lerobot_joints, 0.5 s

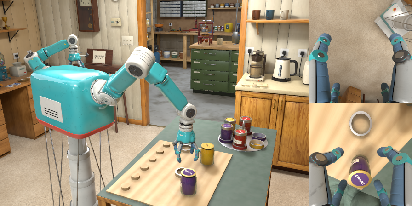R joints 33 134 -89 116 -59 38 -117, 129 -635 993, 0 0 -100, 3 -100 0, 82, tips 0 -48 123, 48 0 123, 0 48 123, -48 0 123. L joints 45 92 -16 112 -73 113 -52, 346 440 1198, 0 0 -100, 0 -100 0, 126, tips 0 73 123, 73 0 123, 0 -73 123, -73 0 123. Torso joints 524. Base. Camera -842 -1293 1645, 72 62 -33, 64 -76 -3
{"right_j1.pos": 32.8, "right_j2.pos": 134.4, "right_j3.pos": -89.0, "right_j4.pos": 115.9, "right_j5.pos": -58.9, "right_j6.pos": 37.8, "right_j7.pos": -117.4, "right_grip.pos": 65, "right_thumb_x.pos": 0.0, "right_thumb_y.pos": -48.0, "right_thumb_z.pos": 123.4, "right_index_x.pos": 48.0, "right_index_y.pos": 0.0, "right_index_z.pos": 123.4, "right_middle_x.pos": 0.0, "right_middle_y.pos": 47.8, "right_middle_z.pos": 123.0, "right_ring_x.pos": -48.0, "right_ring_y.pos": 0.0, "right_ring_z.pos": 123.3, "left_j1.pos": 45.5, "left_j2.pos": 91.7, "left_j3.pos": -15.6, "left_j4.pos": 112.0, "left_j5.pos": -73.2, "left_j6.pos": 112.6, "left_j7.pos": -52.1, "left_grip.pos": 100, "left_thumb_x.pos": 0.0, "left_thumb_y.pos": 72.7, "left_thumb_z.pos": 123.1, "left_index_x.pos": 72.8, "left_index_y.pos": 0.0, "left_index_z.pos": 123.1, "left_middle_x.pos": 0.0, "left_middle_y.pos": -72.8, "left_middle_z.pos": 123.1, "left_ring_x.pos": -72.8, "left_ring_y.pos": 0.0, "left_ring_z.pos": 123.1, "t1.pos": 523.7, "forward.pos": 0.0, "left.pos": 0.0, "turn_left.pos": 0.0}

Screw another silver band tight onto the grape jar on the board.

{"right_j1.pos": 29.0, "right_j2.pos": 122.3, "right_j3.pos": -81.4, "right_j4.pos": 120.8, "right_j5.pos": -80.0, "right_j6.pos": 34.6, "right_j7.pos": -124.0, "right_grip.pos": 65, "right_thumb_x.pos": 0.0, "right_thumb_y.pos": -48.0, "right_thumb_z.pos": 123.3, "right_index_x.pos": 48.4, "right_index_y.pos": 0.0, "right_index_z.pos": 123.4, "right_middle_x.pos": 0.0, "right_middle_y.pos": 47.8, "right_middle_z.pos": 122.9, "right_ring_x.pos": -48.6, "right_ring_y.pos": 0.0, "right_ring_z.pos": 123.1, "left_j1.pos": 45.3, "left_j2.pos": 91.8, "left_j3.pos": -15.5, "left_j4.pos": 112.0, "left_j5.pos": -73.1, "left_j6.pos": 112.5, "left_j7.pos": -52.2, "left_grip.pos": 100, "left_thumb_x.pos": 0.0, "left_thumb_y.pos": 72.7, "left_thumb_z.pos": 123.1, "left_index_x.pos": 72.8, "left_index_y.pos": 0.0, "left_index_z.pos": 123.1, "left_middle_x.pos": 0.0, "left_middle_y.pos": -72.8, "left_middle_z.pos": 123.1, "left_ring_x.pos": -72.8, "left_ring_y.pos": 0.0, "left_ring_z.pos": 123.1, "t1.pos": 523.7, "forward.pos": -0.1, "left.pos": 0.0, "turn_left.pos": 0.0}
